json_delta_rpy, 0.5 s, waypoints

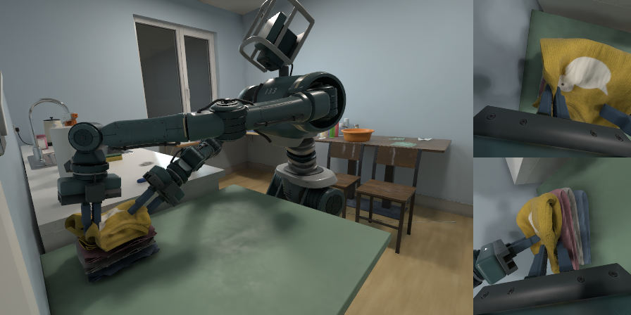R 591 197 924, 79 33 -51, -47 -20 -86, 19. L 685 238 924, 15 5 -99, -91 -39 -15, 5. Base. Camera 540 793 1182, -35 -91 -23, -93 37 -5

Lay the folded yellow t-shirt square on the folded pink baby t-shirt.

{"right": {"position": {"x": -57.9, "y": -34.6, "z": 12.6}, "rotation": {"roll": -1.3, "pitch": 2.4, "yaw": 1.7}}, "left": {"position": {"x": 0.2, "y": 0.0, "z": -0.6}, "rotation": {"roll": 0.0, "pitch": 0.0, "yaw": -0.1}, "grip": 0.00}}
